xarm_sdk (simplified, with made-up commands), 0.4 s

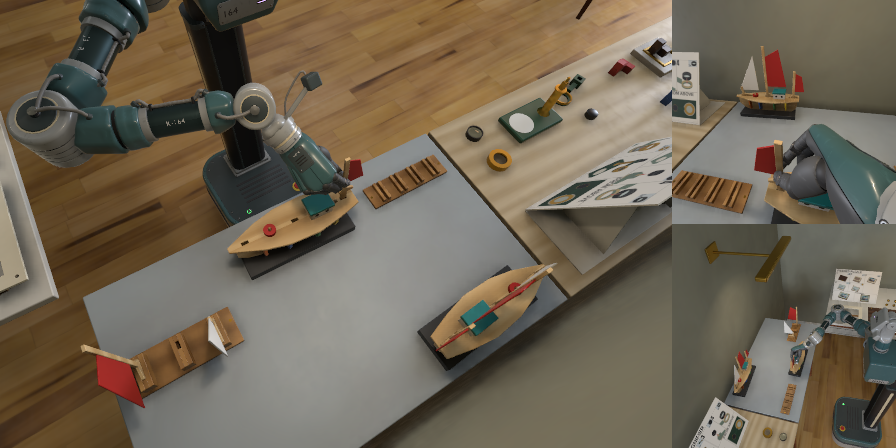R 545 -15 167, 11 58 -80, 99 -17 2, 0, tips 15 39 124, 16 55 125, 6 45 63, -10 43 56, -22 42 51. Base. Camera 874 -294 825, -34 29 -89, 55 83 6
arm.set_servo_cartesian([545.3, -14.5, 166.9, 178.8, -36.5, 80.9])
arm.set_gripper_position(0)
arm.move_thumb(15.0, 38.8, 124.1)
arm.move_index(16.2, 54.6, 125.3)
arm.move_middle(6.4, 45.1, 62.8)
arm.move_ring(-10.1, 43.2, 55.8)
arm.move_little(-21.8, 41.6, 51.2)
base.move(0.0, 0.0, 0.0)

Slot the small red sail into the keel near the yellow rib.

arm.set_servo_cartesian([545.2, -14.7, 161.6, 178.8, -36.6, 82.9])
arm.move_thumb(16.7, 50.1, 120.2)
arm.move_index(18.1, 43.0, 120.7)
arm.move_middle(6.4, 45.0, 62.6)
arm.move_ring(-10.2, 43.5, 55.6)
arm.move_little(-21.1, 40.8, 52.0)
base.move(0.0, 0.1, 0.0)
